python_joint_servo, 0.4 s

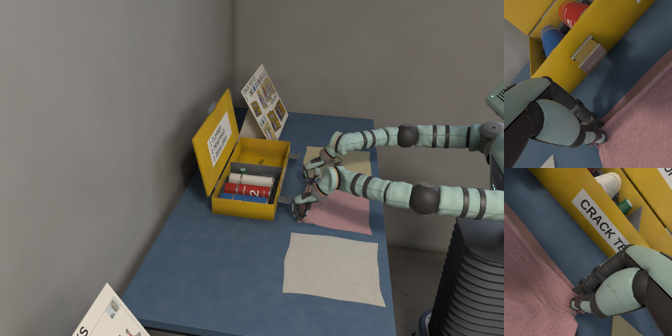R joints 91 31 -59 50 74 -74 60, 752 -122 13, 0 0 -100, 100 1 0, 0, tips 13 33 105, 19 42 106, 3 39 105. L joints 102 31 -88 42 94 -60 59, 763 117 14, 0 0 -100, -100 -1 0, 0, tips 13 -31 106, 18 -42 105, 4 -40 105. Torso joints 156. Base. Camera 696 1449 946, 16 -86 -49, -98 -19 2
right.servo_j([1.584, 0.549, -1.026, 0.873, 1.291, -1.295, 1.054])
right.gripper.move(0.000)
right.move_thumb(0.013, 0.033, 0.105)
right.move_index(0.019, 0.042, 0.106)
right.move_middle(0.003, 0.039, 0.105)
left.servo_j([1.784, 0.538, -1.532, 0.741, 1.637, -1.053, 1.027])
left.gripper.move(0.000)
left.move_thumb(0.013, -0.031, 0.106)
left.move_index(0.018, -0.042, 0.105)
left.move_middle(0.004, -0.040, 0.105)
torso.move(0.156)
base.move(0.000, 0.000, 0.000)

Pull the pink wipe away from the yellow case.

right.servo_j([1.582, 0.557, -1.026, 0.891, 1.291, -1.304, 1.066])
right.move_thumb(0.017, 0.068, 0.086)
right.move_index(0.015, 0.019, 0.093)
right.move_middle(0.005, 0.028, 0.099)
left.servo_j([1.786, 0.551, -1.536, 0.768, 1.630, -1.056, 1.046])
left.move_thumb(0.017, -0.070, 0.086)
left.move_index(0.015, -0.018, 0.092)
left.move_middle(0.004, -0.031, 0.099)
